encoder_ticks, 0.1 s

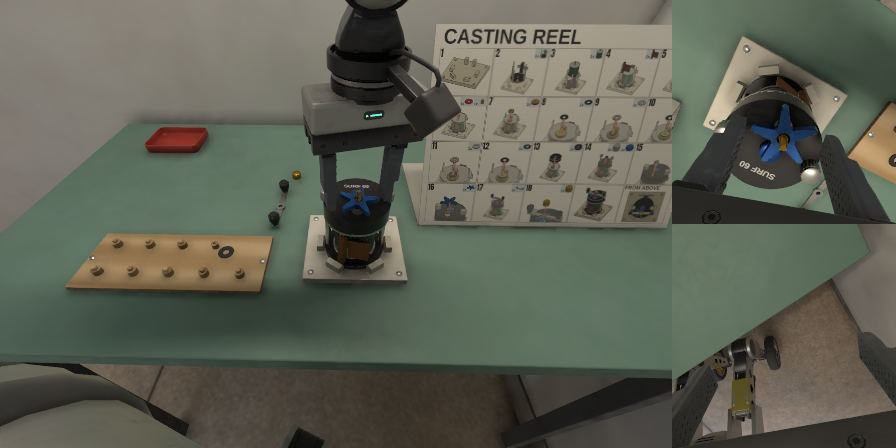R joints 130 64 -103 95 -71 112 -148, 400 -357 1075, 0 0 -100, 0 -100 0, 110. L joints 134 30 -118 112 124 -75 104, 371 103 988, 0 0 -100, -59 81 0, 58. Torso joints 328. Base. Head 22 45. Camera 115 30 1203, 65 26 -71, 37 -93 0
3524,2780,879,3126,1244,3318,366,110,3571,2391,703,3321,3459,1192,3230,58,328,0,0,2048,2295,2563

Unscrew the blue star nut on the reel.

3524,2780,879,3125,1244,3318,366,110,3528,2410,755,3321,3427,1155,2924,58,327,0,0,2048,2295,2563
